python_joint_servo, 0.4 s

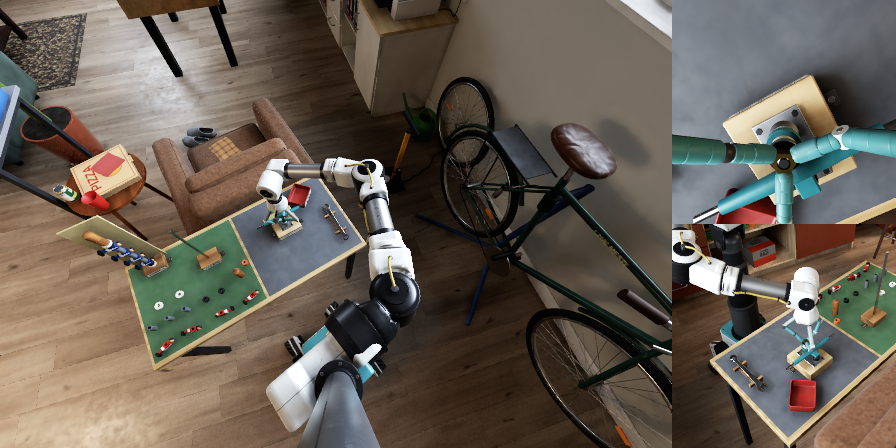R joints 78 39 -96 75 -97 74 -166, 586 -185 81, 0 0 -100, 91 41 0, 13, tips 0 -13 167, 11 6 167, -11 7 167. Torso joints 403. Camera 38 -46 1165, 32 -26 -91, -63 -78 0
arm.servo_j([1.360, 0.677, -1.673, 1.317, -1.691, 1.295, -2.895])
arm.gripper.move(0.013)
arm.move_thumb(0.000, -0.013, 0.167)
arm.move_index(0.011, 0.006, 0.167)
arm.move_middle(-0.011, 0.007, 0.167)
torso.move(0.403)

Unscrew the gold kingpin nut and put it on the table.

arm.servo_j([1.359, 0.678, -1.671, 1.318, -1.691, 1.297, -2.859])
arm.gripper.move(0.015)
arm.move_thumb(0.000, -0.014, 0.167)
arm.move_index(0.012, 0.006, 0.168)
arm.move_middle(-0.012, 0.007, 0.167)
